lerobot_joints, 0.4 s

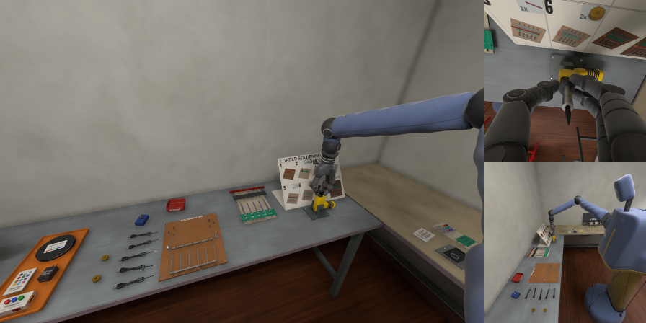R joints 127 55 -147 87 -66 20 -157, 770 -640 949, 0 -1 -100, 6 -100 1, 16, tips 0 -20 176, 15 17 178, -15 20 178. Torso joints 677. Base. Head -16 27. Camera 146 -34 1522, 86 -24 -46, -27 -96 0
{"j1.pos": 126.7, "j2.pos": 55.3, "j3.pos": -146.9, "j4.pos": 87.1, "j5.pos": -65.6, "j6.pos": 20.4, "j7.pos": -157.2, "grip.pos": 11, "thumb_x.pos": 0.0, "thumb_y.pos": -20.1, "thumb_z.pos": 176.4, "index_x.pos": 15.2, "index_y.pos": 16.8, "index_z.pos": 177.5, "middle_x.pos": -15.2, "middle_y.pos": 20.3, "middle_z.pos": 178.0, "t1.pos": 677.3, "forward.pos": 0.0, "left.pos": 0.0, "turn_left.pos": 0.0, "pan.pos": -15.8, "tilt.pos": 26.9}

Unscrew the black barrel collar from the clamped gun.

{"j1.pos": 126.5, "j2.pos": 55.2, "j3.pos": -146.9, "j4.pos": 86.9, "j5.pos": -65.5, "j6.pos": 20.5, "j7.pos": -157.6, "grip.pos": 1, "thumb_x.pos": 0.0, "thumb_y.pos": -7.2, "thumb_z.pos": 171.1, "index_x.pos": 15.2, "index_y.pos": 11.4, "index_z.pos": 175.3, "middle_x.pos": -15.2, "middle_y.pos": 8.5, "middle_z.pos": 173.9, "t1.pos": 677.3, "forward.pos": 0.0, "left.pos": 0.0, "turn_left.pos": 0.0, "pan.pos": -15.9, "tilt.pos": 26.8}
